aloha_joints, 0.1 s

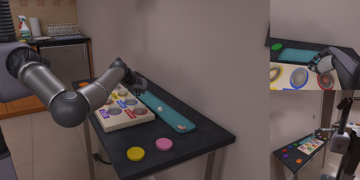R joints 144 102 34 130 55 52 -88, 466 -260 960, 32 54 -78, 80 -60 -8, 5, tips 13 26 104, 13 50 105, 6 37 58, -8 35 51. Torso joints 758. Base. Camera -124 -900 1336, 61 69 -40, 74 -67 -2
[2.506, 1.774, 0.595, 2.265, 0.966, 0.915, -1.530, 0.06, 0.013, 0.026, 0.104, 0.013, 0.050, 0.105, 0.006, 0.037, 0.058, -0.008, 0.035, 0.051, 0.758, 0.000, 0.000, 0.000]

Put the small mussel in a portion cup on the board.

[2.479, 1.801, 0.585, 2.240, 1.171, 0.736, -1.791, 0.00, 0.013, 0.030, 0.103, 0.014, 0.046, 0.104, 0.006, 0.037, 0.058, -0.008, 0.035, 0.051, 0.758, 0.000, 0.000, 0.000]
